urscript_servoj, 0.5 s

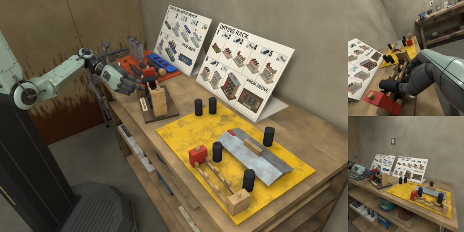R joints -81 -5 97 -62 -94 159, 363 337 103, 70 43 -57, 50 -87 -4, 21, tips 19 28 148, 20 85 150, 8 52 88, -14 49 79. Torso joints 760. Base. Camera 807 -545 656, -25 75 -61, 96 25 -9
servoj([-1.4222, -0.0875, 1.6975, -1.0777, -1.6405, 2.7717])
rq_move(208)
set_thumb([0.019, 0.028, 0.148])
set_index([0.020, 0.085, 0.150])
set_middle([0.008, 0.052, 0.088])
set_ring([-0.014, 0.049, 0.079])
set_torso([0.760])
set_base([0.000, 0.000, 0.0000])

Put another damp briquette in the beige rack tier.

servoj([-1.4314, -0.0927, 1.7170, -1.0809, -1.6556, 2.7647])
set_middle([0.007, 0.052, 0.090])
set_base([0.000, 0.000, 0.0006])
